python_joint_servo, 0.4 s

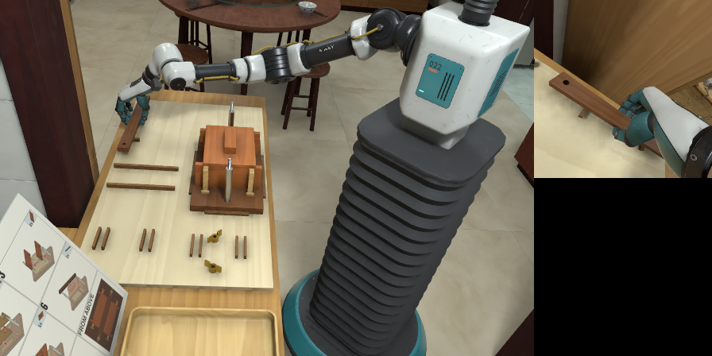R joints 20 54 64 33 -60 28, 445 -701 38, 0 0 -100, 71 -71 0, 27, tips 16 26 124, 21 68 126, 4 68 126, -13 67 122, -27 65 109. Torso joints 393. Base. Camera 1053 305 777, -61 -48 -63, -68 73 10
arm.servo_j([0.352, 0.941, 1.118, 0.574, -1.042, 0.495])
arm.gripper.move(0.027)
arm.move_thumb(0.016, 0.026, 0.124)
arm.move_index(0.021, 0.068, 0.126)
arm.move_middle(0.004, 0.068, 0.126)
arm.move_ring(-0.013, 0.067, 0.122)
arm.move_little(-0.027, 0.065, 0.109)
torso.move(0.393)
base.move(0.000, 0.000, 0.000)

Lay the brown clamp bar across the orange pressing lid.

arm.servo_j([0.370, 1.051, 1.247, 0.651, -1.186, 0.534])
arm.gripper.move(0.011)
arm.move_thumb(0.016, 0.033, 0.123)
arm.move_index(0.021, 0.064, 0.125)
arm.move_middle(0.004, 0.065, 0.125)
arm.move_ring(-0.012, 0.064, 0.121)
arm.move_little(-0.027, 0.063, 0.109)
